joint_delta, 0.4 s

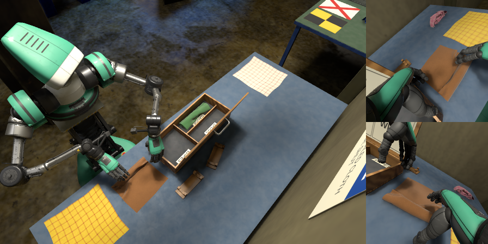R joints 66 46 -75 127 25 -74 81, 470 -37 892, 14 20 -97, 99 6 16, 96, tips 15 -12 123, 21 106 124, 4 106 125, -13 107 122, -28 104 102. L joints 70 40 -53 95 71 -86 29, 532 120 948, -34 -10 -93, -89 35 29, 70, tips 15 -4 125, 21 -89 125, 4 -89 126, -13 -90 121, -28 -91 108. Torso joints 236. Base. Camera 1047 -174 2069, -39 41 -82, 70 71 2

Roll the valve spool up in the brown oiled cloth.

R445445405545201415602500t500499500i500499500m500499500r500500500l500500501 L488545522506521529381499t500500500i500500500m500500500r500500500l500500500 B500500500
